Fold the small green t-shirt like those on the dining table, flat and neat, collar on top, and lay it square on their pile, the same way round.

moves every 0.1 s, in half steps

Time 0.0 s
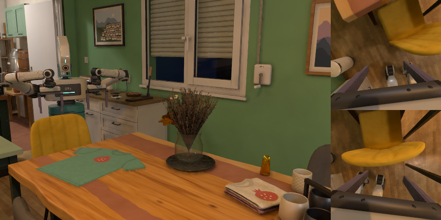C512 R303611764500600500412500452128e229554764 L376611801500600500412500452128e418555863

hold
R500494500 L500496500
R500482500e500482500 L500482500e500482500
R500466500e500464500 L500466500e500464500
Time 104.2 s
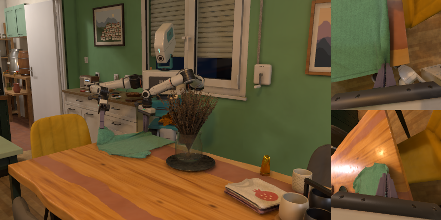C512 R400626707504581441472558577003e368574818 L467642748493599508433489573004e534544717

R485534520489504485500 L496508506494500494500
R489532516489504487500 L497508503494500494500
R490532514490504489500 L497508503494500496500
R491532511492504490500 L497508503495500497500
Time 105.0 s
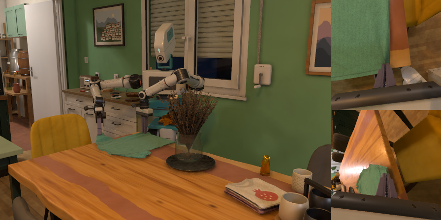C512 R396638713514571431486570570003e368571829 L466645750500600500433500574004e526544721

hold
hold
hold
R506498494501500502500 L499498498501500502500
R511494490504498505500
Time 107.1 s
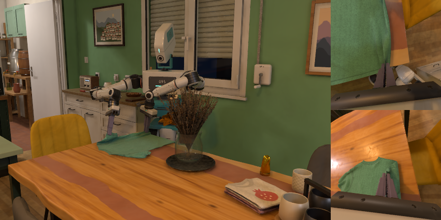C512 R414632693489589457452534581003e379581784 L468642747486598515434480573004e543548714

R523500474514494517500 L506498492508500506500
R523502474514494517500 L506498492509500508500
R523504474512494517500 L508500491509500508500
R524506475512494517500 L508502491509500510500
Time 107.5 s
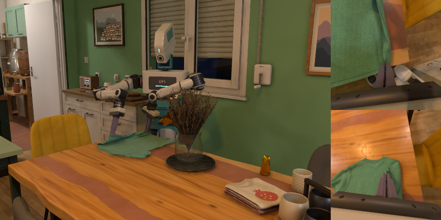C512 R420633688479591465445518582003e388580770 L470642745481596521436472571004e551551712

R522508476512494517500 L508502491511500509500
R522510476512494517500 L510502491511500509500
R520512477511494515500 L510502491509500510500
R518512477511494515500 L508502491509500510500
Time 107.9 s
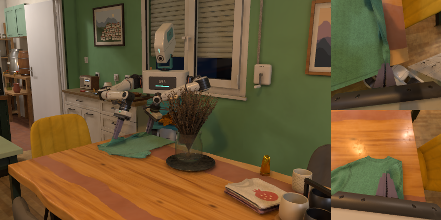C512 R424635682469591473440503580003e399578760 L472642743474592528438461569004e560556710

R517514480511494513500 L506504492509500508500
R515516482510496511500 L508504493508500506500
R515516482508496512500 L506504494508500506500
R516516484508496510500 L506504492509500508500
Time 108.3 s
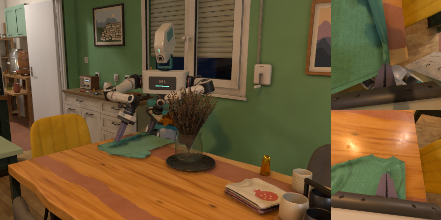C512 R428639678460589479438491578003e410578753 L473643741469589535441453566004e566561710

R514516485508496510500 L506504492506500506500
R510516486508496510500 L506506494506500506500
R511514488505496509500 L504506494506500506500
R511514488505496509500 L504504494508500506500
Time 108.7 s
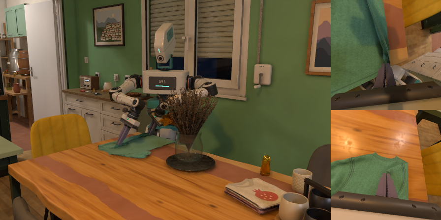C512 R431642675454587482437482575003e419578749 L475644740464585539443447563004e571565711

R509514489506496506500 L504502494506498504500
R508510491506498504500 L505504496506500504500
R505506496
R502502499501498502500
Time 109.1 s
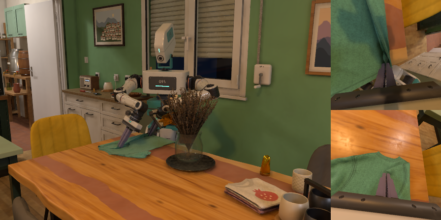C512 R432644673451586485436476573003e426578747 L476645739461582543445443561004e574568711

L500500500
hold
hold
R503500497499502498500 L501500497495500497500
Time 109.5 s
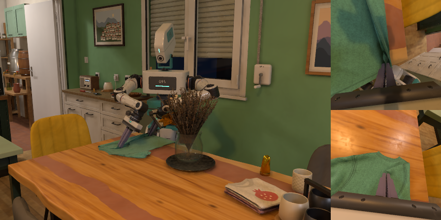C512 R432644673451586485436476573003e426578747 L476645739462582543445443561004e574568711

R504500494497502499500 L503500495491498492500
R508500491495500497500 L505502496488500489500e475466495
R510500491 L505502496485500486500
R508500491497500497500 L504500494485500486500
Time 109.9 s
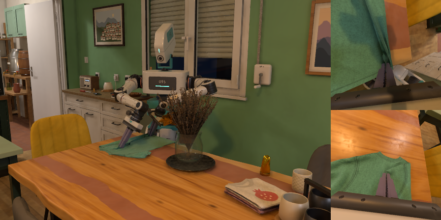C512 R434644672452586483436479574003e427578747 L476645738469589533440455566004e569562711

R508500491496500495500 L506500494486500488500
R508500491496500495500 L506500494487500487500
R506500492497500497510 L503500495488500489505
R506502492495500497506 L503500495489500491500
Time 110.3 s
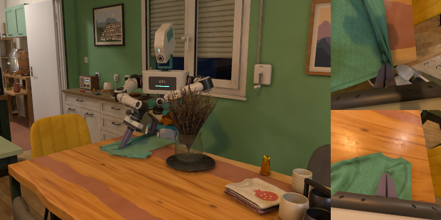C512 R435644670455587481435483575003e427578747 L477645736477594525437466570004e563556711

R506502494495500497512 L505500496488500489511
R504500494494500496500 L505502496490500489500
R504500494494500496511 L504500494489500491508
R504500494494500496500 L504500494488500489500
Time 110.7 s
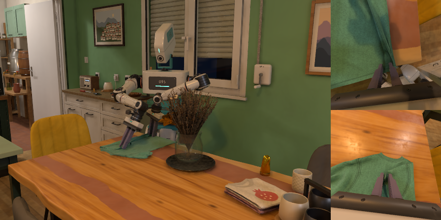C512 R437644668458588477435489575023e425579747 L479645735485598516434478572023e558551711

R504500494496500495513 L504500494488500489507
R503502495496500495500 L504500494488500489500
R504502494495500497500 L506500494489500491500
R505500496 L504504494494500494500
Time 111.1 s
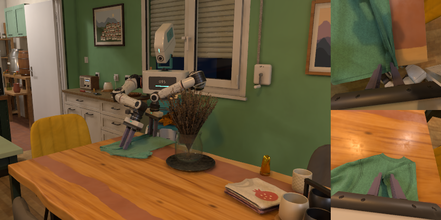C512 R438645667460588474435493575030e424579748 L480645734492599508433489573030e552547712

R505502496499500498500 L505508496
R508502491 L508506493
R511500488500500500500 L511502488
R513498487 L512500486
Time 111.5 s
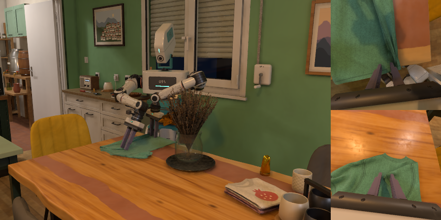C512 R440645665461588474435493576030e427579747 L482646732493599508433490573030e553548712

R510500486 L513500487
R512500486 L513500487
R513500487 L514500485
R513500487 L514500485
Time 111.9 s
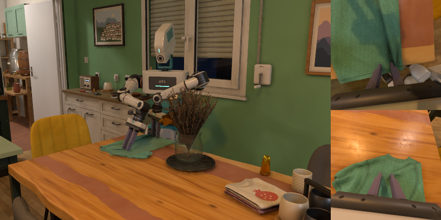C512 R442645662461588474435493576030e432578746 L485646729493599508433490573030e556548712

R512498486 L512498486
R511484488 L514490485
R512470492500500500503 L515482482500500500503
R513462494 L516474478e522482503
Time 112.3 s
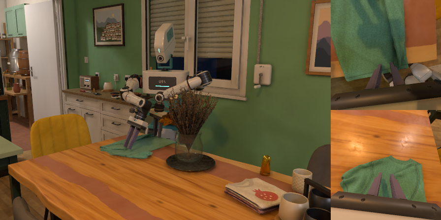C512 R445641660461588474435493576030e437576744 L487644726493599508433489573030e561547712

R514458498500496500500 L519468475
R513454500497490499500 L523464474497500499500
R514456504496484495500 L525460473494500496500
R515456508498482494500 L526458470494500494500
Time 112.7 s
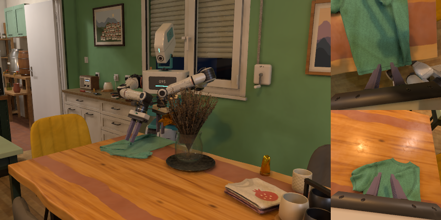C512 R448630660465589469428496569033e433572744 L493635719495600505433493574033e567542713

R514458510499482496500 L524458471494500494500
R513462513499482496500 L522462472494500496500
R512466517499484496500 L521464474494500496500
R509472516499486496500 L518468479496500495500
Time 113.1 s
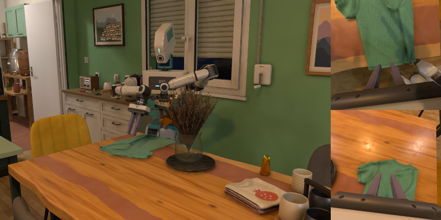C512 R451623663471589464420499560033e424569746 L498627714498600501433497574033e571537715

R507478515499488496500 L514476485496500495500
R503490510 L507486489
hold
R502500499
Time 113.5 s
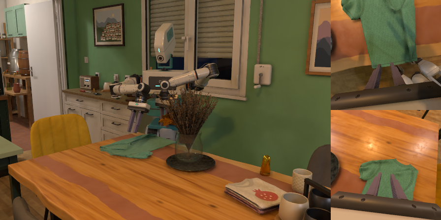C512 R452620665475589462417500556033e420568747 L500624711500600500433500574033e572536716

hold
R496500501 L497502503
R483502514500504500500 L485502518e484492501
R468504530500510500500 L471502533500500500497e468490500
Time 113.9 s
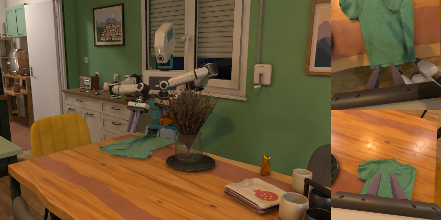C512 R449620667474589463418500558033e418568748 L497624714500600500433500574033e570535716

R456508540502514499500e458514520 L461506542e458494499
R452514545502514499497e455518523 L455512548e449498500
R452522545502516499500 L454516551e446498501
R452526545502518499500 L455520548
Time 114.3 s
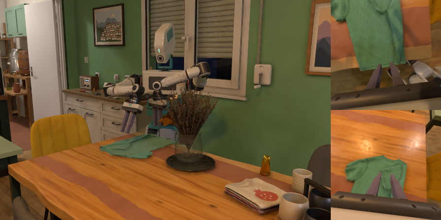C512 R439624677470589467426501567033e408571753 L487627724500600499433501574030e559534716

R456530544502518499500 L457526543503500501494
R460534538502516499500 L461530540503500501491
R466540532502510499500 L469536533
R473544526 L473544526500500500497
